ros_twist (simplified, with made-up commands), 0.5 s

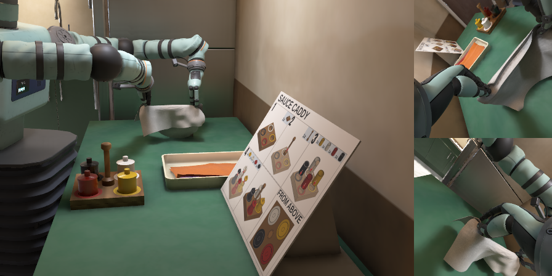R 342 333 131, -3 32 -95, -2 95 32, 0, tips 17 46 99, 18 71 107, 5 36 104. L 501 374 134, -1 11 -99, -18 98 11, 0, tips 9 -38 105, 17 -37 104, 3 -47 106. Base. Camera 733 -1150 483, -11 95 -29, 99 12 1

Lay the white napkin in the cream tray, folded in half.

right_twist: {linear: {x: 0.007, y: -0.044, z: -0.067}, angular: {x: -0.14, y: -0.01, z: 0.00}}
right_gripper: {position: 0.000}
right_thumb: {thumb_x: 0.000, thumb_y: 0.000, thumb_z: 0.000}
right_index: {index_x: 0.000, index_y: 0.000, index_z: 0.000}
right_middle: {middle_x: 0.000, middle_y: 0.000, middle_z: 0.000}
left_twist: {linear: {x: 0.012, y: -0.070, z: -0.069}, angular: {x: 0.00, y: 0.01, z: -0.06}}
left_gripper: {position: 0.000}
left_thumb: {thumb_x: 0.000, thumb_y: 0.000, thumb_z: 0.000}
left_index: {index_x: 0.000, index_y: 0.000, index_z: 0.000}
left_middle: {middle_x: 0.000, middle_y: 0.000, middle_z: 0.000}
cmd_vel: {linear: {x: 0.000, y: 0.000}, angular: {z: 0.000}}
